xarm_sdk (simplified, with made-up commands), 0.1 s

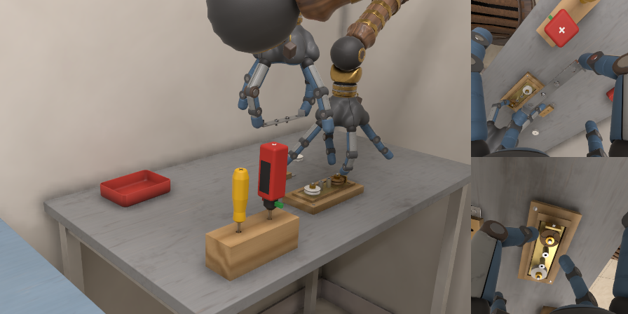R 262 -444 80, 0 0 -100, -26 97 0, 54, tips 0 -37 178, 144 0 160, 0 37 179, -144 0 160. L 427 -218 265, 0 -1 -100, 71 71 -1, 122, tips 0 71 179, 116 0 177, 0 -70 178, -116 0 177. Base. Camera 496 803 519, 2 -95 -32, -100 -3 2
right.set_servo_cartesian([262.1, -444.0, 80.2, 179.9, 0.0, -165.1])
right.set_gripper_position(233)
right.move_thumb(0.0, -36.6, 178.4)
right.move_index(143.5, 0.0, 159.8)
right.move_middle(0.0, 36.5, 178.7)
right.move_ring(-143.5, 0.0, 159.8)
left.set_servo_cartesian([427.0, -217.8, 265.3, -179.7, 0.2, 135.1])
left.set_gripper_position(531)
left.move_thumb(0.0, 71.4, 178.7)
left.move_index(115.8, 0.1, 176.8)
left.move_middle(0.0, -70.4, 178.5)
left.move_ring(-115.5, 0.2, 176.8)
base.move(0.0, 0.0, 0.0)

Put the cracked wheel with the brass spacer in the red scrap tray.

right.set_servo_cartesian([261.5, -442.7, 77.9, 179.9, 0.0, -165.0])
right.set_gripper_position(236)
right.move_thumb(0.0, -36.5, 178.4)
right.move_index(146.4, 0.0, 157.0)
right.move_middle(0.0, 36.4, 178.7)
right.move_ring(-146.4, 0.0, 157.0)
left.set_servo_cartesian([437.1, -204.7, 277.5, -179.9, -0.2, 135.0])
left.set_gripper_position(466)
left.move_thumb(0.0, 57.0, 176.7)
left.move_index(115.4, 0.1, 177.0)
left.move_middle(0.0, -49.3, 175.5)
left.move_ring(-115.2, 0.2, 176.9)
base.move(-0.2, -0.1, 0.0)
